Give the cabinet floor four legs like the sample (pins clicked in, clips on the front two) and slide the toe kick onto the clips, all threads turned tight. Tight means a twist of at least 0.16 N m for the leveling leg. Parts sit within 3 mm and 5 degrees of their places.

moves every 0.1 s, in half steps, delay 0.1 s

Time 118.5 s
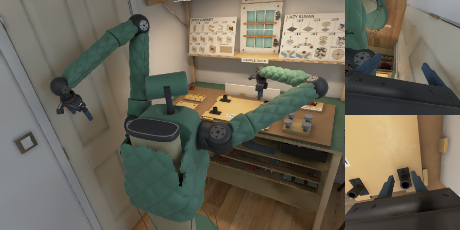C531 R630723642500600500555500584046e655648517 L358645515504594534414485550110e443555574

R400498564e464490588
R400496562e460492589
R402496561e458496588
R402494563e454496589
R402496563e450496589
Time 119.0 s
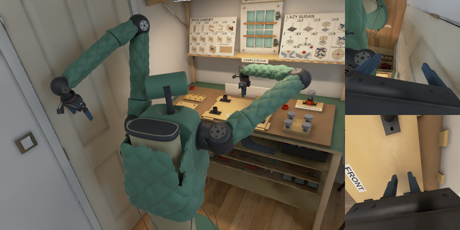C531 R605723658500600500555500584028e645644539 L358645515504594534414485550110e443555574

R398496565e446500590
R398498565e442506591
R402498563e439504588
R400496564e435506587
R400494562e432508584
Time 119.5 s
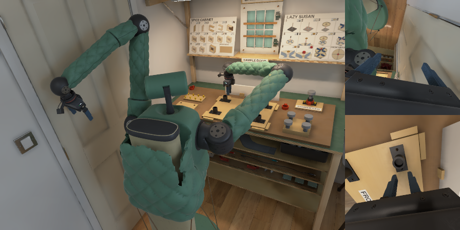C531 R577723677500600500555500584028e628643564 L358645516504594534414485550110e443555574

R400496562e427510583
R400496564e423512582
R402498563e418516581
R404498563e417518576
R404498563e412520575
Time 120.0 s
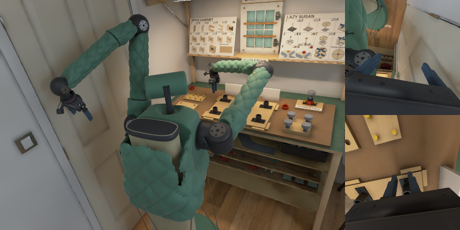C531 R554723692500600500555500583028e613644580 L358645516504594534414485550110e443555574

R409504559e413524571
R423518549
R445534533
R470542518
R489536505
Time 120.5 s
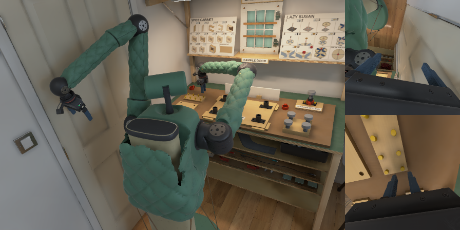C531 R534729706500600500555500584028e594649595 L358646516504594534414486550110e443555574

R499522498
hold
hold
R499496498
hold
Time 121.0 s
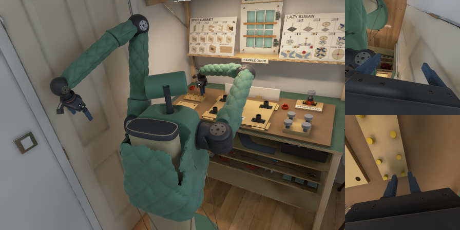C531 R534733706500600500555500584028e593652597 L358645515504594534414485550110e443555574

hold
hold
hold
hold
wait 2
R503496497
